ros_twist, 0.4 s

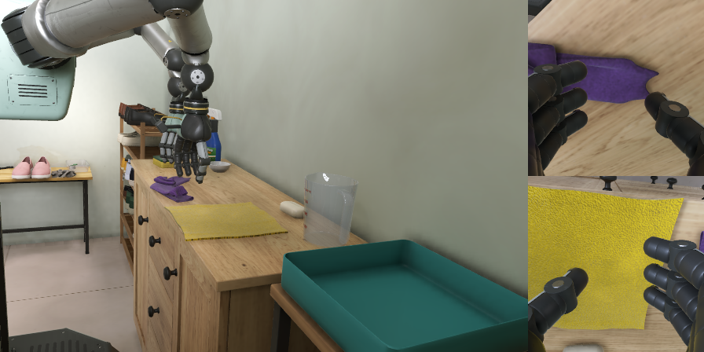R 399 -232 116, 1 5 -100, -18 98 5, 45, tips 0 -32 145, 23 30 147, 0 30 147, -23 30 147. L 441 156 77, -3 -4 -100, 64 77 -5, 47, tips 0 33 145, 23 -31 147, 0 -31 146, -23 -31 147. Base. Camera 127 -1243 353, 41 89 -22, 91 -40 7

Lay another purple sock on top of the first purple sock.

right_twist: {linear: {x: 0.001, y: 0.001, z: 0.000}, angular: {x: 0.00, y: 0.00, z: 0.00}}
right_gripper: {position: 0.045}
right_thumb: {thumb_x: 0.000, thumb_y: 0.000, thumb_z: 0.000}
right_index: {index_x: 0.000, index_y: 0.000, index_z: 0.000}
right_middle: {middle_x: 0.000, middle_y: 0.000, middle_z: 0.000}
right_ring: {ring_x: 0.000, ring_y: 0.000, ring_z: 0.000}
left_twist: {linear: {x: 0.004, y: -0.008, z: -0.024}, angular: {x: 0.00, y: 0.00, z: 0.00}}
left_gripper: {position: 0.047}
left_thumb: {thumb_x: 0.000, thumb_y: 0.000, thumb_z: 0.000}
left_index: {index_x: 0.000, index_y: 0.000, index_z: 0.000}
left_middle: {middle_x: 0.000, middle_y: 0.000, middle_z: 0.000}
left_ring: {ring_x: 0.000, ring_y: 0.000, ring_z: 0.000}
cmd_vel: {linear: {x: 0.000, y: 0.000}, angular: {z: 0.000}}
